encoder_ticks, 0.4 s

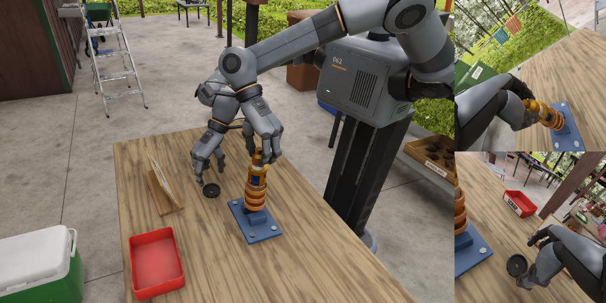R joints 58 48 -51 88 -126 65 -136, 630 -62 68, -3 10 -99, 99 13 -2, 45, tips 17 4 124, 27 88 125, 6 44 75, -13 41 66. L joints 134 26 -128 84 130 -91 148, 583 100 221, -1 0 -100, 10 -100 0, 22, tips 17 -27 123, 25 -67 124, 6 -66 124, -13 -40 61. Torso joints 602. Base. Camera 947 520 625, -44 -68 -58, -84 54 1
2710,2593,1464,3053,611,2784,505,45,17,4,124,27,88,125,6,44,75,-13,41,66,3568,2345,586,2998,3521,1011,3730,22,17,-27,123,25,-67,124,6,-66,124,-13,-40,61,602,0,0,2048

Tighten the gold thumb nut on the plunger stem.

2711,2593,1464,3052,611,2785,505,45,17,5,124,27,88,125,6,43,75,-13,41,66,3629,2550,588,3321,3173,1281,3435,9,18,-35,122,25,-64,124,6,-62,123,-13,-41,58,602,0,0,2048
